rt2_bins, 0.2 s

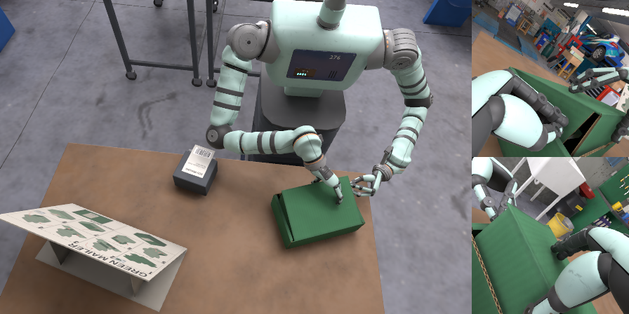R 422 50 114, 10 11 -99, 67 72 15, 81, tips 12 -8 104, 18 90 104, 3 90 105. L 391 139 96, 5 -99 -9, -100 -5 0, 0, tips 9 -35 102, 19 -38 104, 4 -42 106. Base. Camera 867 -256 1023, -52 1 -86, -5 100 4

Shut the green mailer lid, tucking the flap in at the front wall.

0 123 126 129 107 147 129 0 129 126 128 128 128 128 128 128 128 128 128 128 128 128 128 255 128 128 128 128 128 128 128 128 128 128 128 128
